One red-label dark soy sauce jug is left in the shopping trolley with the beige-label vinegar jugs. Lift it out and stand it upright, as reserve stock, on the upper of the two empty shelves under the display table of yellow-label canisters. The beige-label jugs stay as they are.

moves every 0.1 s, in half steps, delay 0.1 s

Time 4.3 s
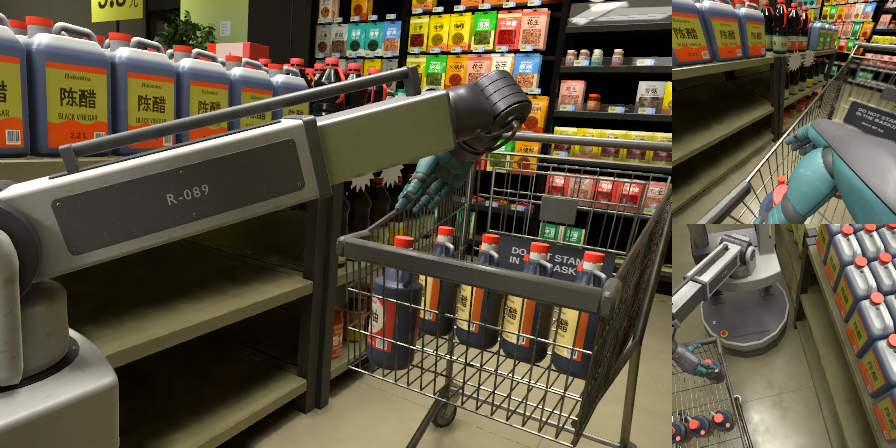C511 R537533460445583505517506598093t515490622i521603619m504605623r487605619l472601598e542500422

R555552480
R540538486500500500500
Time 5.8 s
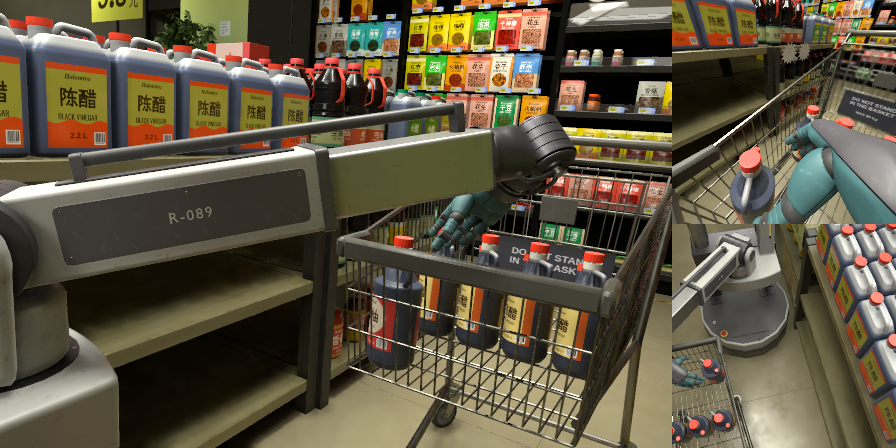C511 R547543456445583505517506598093t515490622i521603619m504605623r487605619l472601598e549508419

R477562507
R473570509
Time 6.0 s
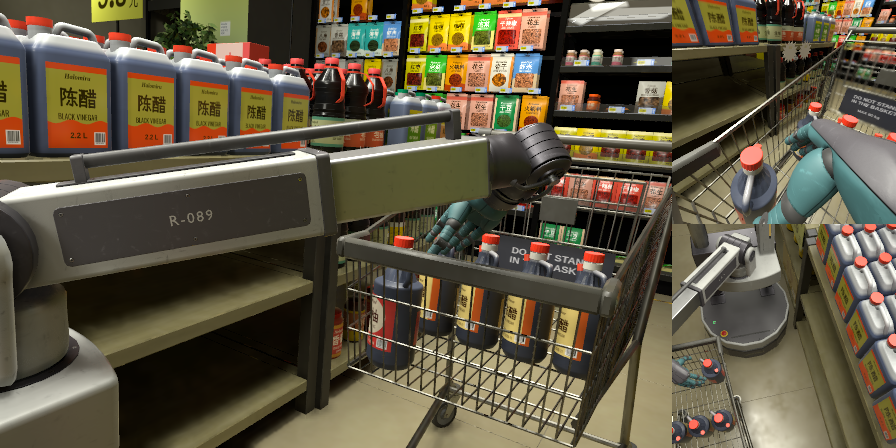C511 R544551457444583505517506598093t515490622i521603619m504605623r487605619l472601598e547513420

R469568508
R470558506
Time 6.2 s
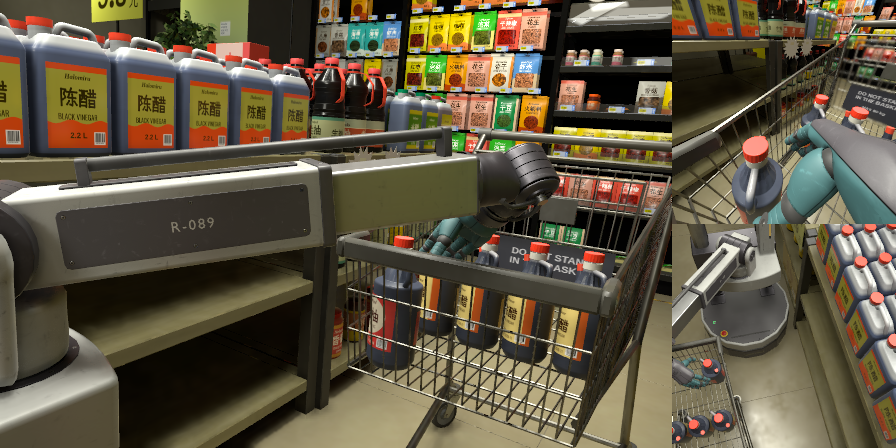C511 R542557458444583505517506598093t515490622i521603619m504605623r487605619l472601598e543520420

R474548504
R475542503t500502500i500499501m500498500r500498500l500499501
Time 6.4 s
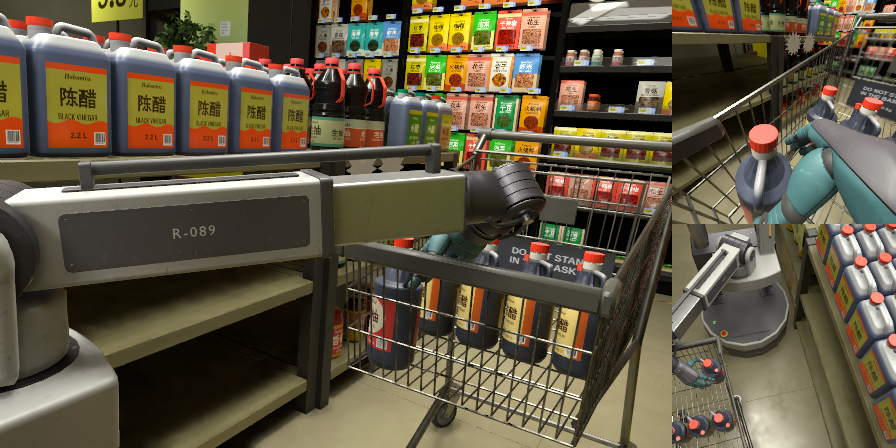C511 R539563458444583505517506598093t515490622i521603619m504605623r487605619l472601598e540524420

R477534503t500505500i500496501m500495500r500495500l500497502
R481528501
